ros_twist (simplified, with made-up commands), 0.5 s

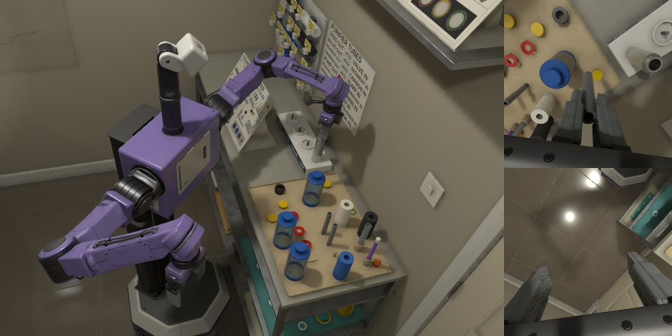R 380 -412 399, 0 0 -100, 0 100 0, 94. L 447 421 309, 0 0 -100, 3 100 0, 17. Base. Camera 710 -831 1366, -28 64 -72, 88 47 7

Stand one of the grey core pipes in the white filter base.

right_twist: {linear: {x: 0.001, y: 0.002, z: 0.000}, angular: {x: 0.00, y: 0.00, z: 0.00}}
right_gripper: {position: 0.094}
left_twist: {linear: {x: -0.001, y: 0.001, z: -0.001}, angular: {x: 0.00, y: 0.00, z: 0.00}}
left_gripper: {position: 0.000}
cmd_vel: {linear: {x: 0.000, y: 0.000}, angular: {z: 0.294}}
